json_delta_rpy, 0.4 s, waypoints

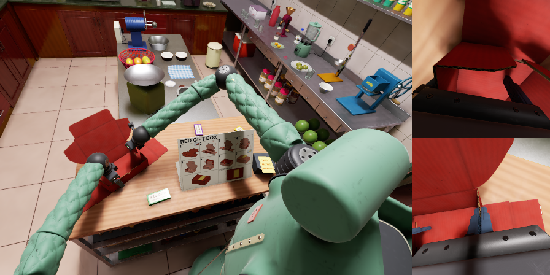R 852 -236 68, 50 -10 -86, -18 -98 1, 3. L 817 -44 15, -1 -19 -98, 98 -18 2, 105. Base. Camera 257 257 1006, 21 -63 -75, -88 -45 13

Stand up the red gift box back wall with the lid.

{"right": {"position": {"x": -7.5, "y": 4.2, "z": -33.9}, "rotation": {"roll": -0.2, "pitch": -4.2, "yaw": 1.0}, "grip": 0.04}, "left": {"position": {"x": -2.2, "y": -0.2, "z": -15.0}, "rotation": {"roll": 0.2, "pitch": 1.5, "yaw": -0.1}}, "base": {"forward": -0.1, "left": -0.1, "turn_left": 0.0}}
